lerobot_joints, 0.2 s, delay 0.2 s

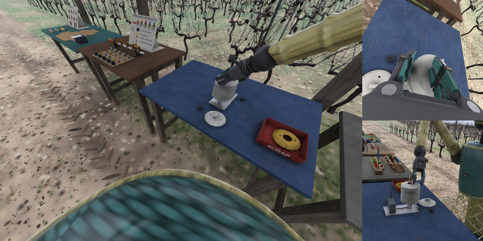R joints 144 15 31 111 13 -6 106, 769 62 207, 43 58 -69, 89 -39 23, 42. Torso joints 513. Base. Camera 122 30 557, 60 26 -76, 40 -92 0
{"j1.pos": 144.4, "j2.pos": 15.1, "j3.pos": 31.2, "j4.pos": 111.1, "j5.pos": 12.8, "j6.pos": -5.8, "j7.pos": 105.5, "grip.pos": 38, "t1.pos": 512.6, "forward.pos": 0.0, "left.pos": 0.0, "turn_left.pos": 0.0}

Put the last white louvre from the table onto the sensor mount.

{"j1.pos": 144.1, "j2.pos": 15.2, "j3.pos": 31.3, "j4.pos": 111.3, "j5.pos": 12.7, "j6.pos": -5.3, "j7.pos": 105.3, "grip.pos": 33, "t1.pos": 512.5, "forward.pos": 0.0, "left.pos": 0.0, "turn_left.pos": 0.0}
